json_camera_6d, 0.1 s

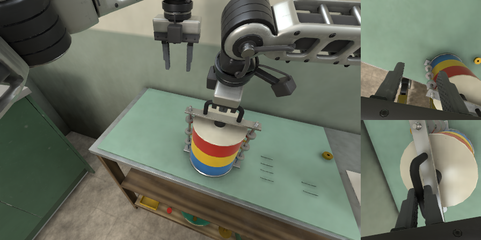R 111 -39 396, 12 39 91, -31 89 -34, 11. L -7 -159 458, 0 69 72, 98 13 -12, 50. Base. Head 0 46. Camera 518, 0 -69 -72
{"right": {"position": [0.111, -0.039, 0.396], "rotation": [0.941, 0.246, -0.231, -0.315, 0.888, -0.336], "gripper": 0.011}, "left": {"position": [-0.007, -0.159, 0.458], "rotation": [0.173, -0.710, 0.683, 0.985, 0.126, -0.118], "gripper": 0.050}, "base": [0.000, 0.000, 0.000], "head": [-0.001, 0.803]}

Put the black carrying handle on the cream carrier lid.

{"right": {"position": [0.111, -0.037, 0.396], "rotation": [0.941, 0.246, -0.231, -0.314, 0.887, -0.337], "gripper": 0.050}, "left": {"position": [-0.007, -0.159, 0.459], "rotation": [0.173, -0.710, 0.683, 0.985, 0.126, -0.119], "gripper": 0.050}, "base": [0.000, 0.000, 0.000], "head": [-0.001, 0.803]}
